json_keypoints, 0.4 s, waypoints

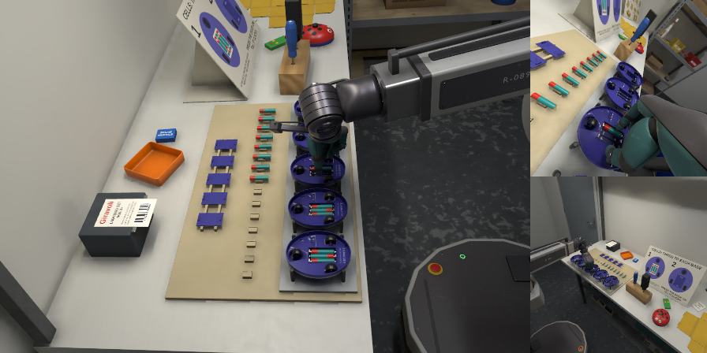R 560 24 69, 2 12 -99, -12 -99 -12, 13, tips 15 25 122, 15 70 123, 7 36 87, -9 31 78, -18 32 70. Base. Camera 546 790 778, 13 -71 -69, -99 -8 -10
{"arm": {"points": [558.0, 9.3, 188.3, 562.3, 39.6, 71.1, 558.4, 7.4, 67.2], "thumb": [14.7, 25.4, 122.0], "index": [14.7, 70.2, 123.0], "middle": [6.7, 35.9, 86.8], "ring": [-8.5, 31.3, 78.2], "little": [-18.2, 32.2, 70.0]}, "base": [0.0, 0.0, 0.000]}

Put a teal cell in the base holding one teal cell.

{"arm": {"points": [576.8, 6.9, 200.3, 573.2, 29.9, 82.1, 576.9, 9.2, 79.8], "thumb": [15.7, 33.7, 120.0], "index": [15.7, 60.4, 122.0], "middle": [6.6, 34.9, 83.8], "ring": [-8.5, 30.3, 74.2], "little": [-17.2, 31.2, 67.0]}, "base": [-0.1, 0.1, 0.000]}
